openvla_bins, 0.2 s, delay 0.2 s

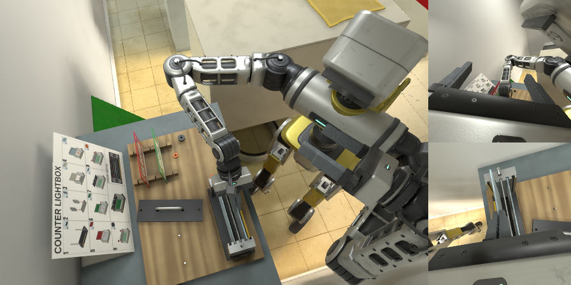R 68 196 802, 18 86 48, -96 25 -10, 2. L 186 -4 463, -72 -58 39, 62 -28 73, 110. Base. Camera 1845, -3 -46 -89

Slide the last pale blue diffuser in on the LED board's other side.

128 131 134 128 128 128 0 128 128 128 128 128 128 255 128 128 128
